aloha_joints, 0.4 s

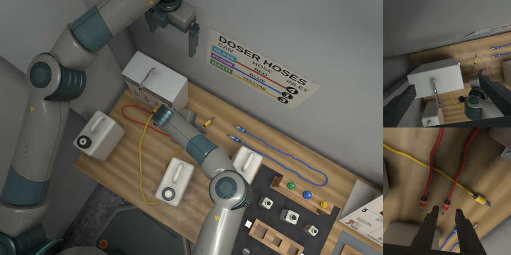R joints 89 -10 -115 71 -99 92 -23, 639 44 865, 21 -46 -87, 95 29 8, 34. L joints 111 19 -84 44 -85 113 -153, 753 241 1263, 0 0 -100, 0 -100 0, 128. Torso joints 723. Camera 422 -56 2000, 20 13 -97, 57 -82 0
[1.939, 0.335, -1.467, 0.766, -1.484, 1.973, -2.673, 1.00, 1.562, -0.168, -2.001, 1.235, -1.733, 1.601, -0.404, 0.26, 0.723]

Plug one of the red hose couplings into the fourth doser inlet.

[1.939, 0.335, -1.467, 0.766, -1.484, 1.973, -2.674, 1.00, 1.508, -0.121, -2.012, 1.191, -1.738, 1.533, -0.563, 0.26, 0.723]
